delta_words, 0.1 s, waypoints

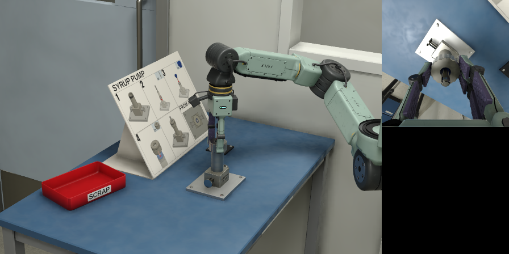R 91 716 1623, -1 100 1, -16 -1 99, 48. Camera 852, 1 38 92, 100 -2 0

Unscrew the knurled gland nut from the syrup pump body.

R right 3 away 1 ccw 53 close 13
